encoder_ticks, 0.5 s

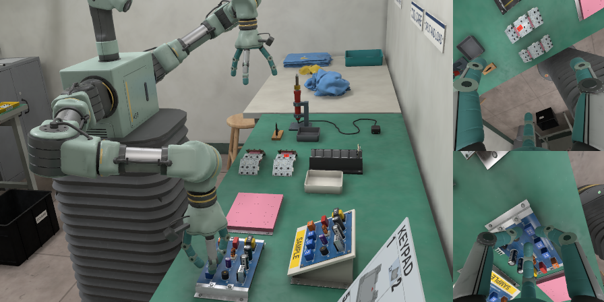R joints 97 70 -107 93 -117 95 54, 458 -477 57, 0 0 -100, -49 87 0, 26, tips 0 -20 146, 18 11 147, -18 10 147. L joints 121 44 -92 109 -107 126 -68, 417 212 311, 0 0 -100, 0 -100 0, 142, tips 0 82 147, 71 -41 147, -71 -41 147. Torso joints 311. Base. Camera 753 -1245 637, -27 89 -37, 96 26 -8
3150,2850,835,3106,717,3131,2663,26,0,-20,146,18,11,147,-18,10,147,3428,2553,1000,3287,834,3482,1277,142,0,82,147,71,-41,147,-71,-41,147,311,0,0,2048

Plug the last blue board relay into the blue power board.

3278,2939,833,3156,663,3299,2546,26,0,-20,146,18,10,146,-18,9,147,3429,2554,1001,3288,834,3482,1278,142,0,82,147,71,-41,147,-71,-41,147,311,0,0,2048
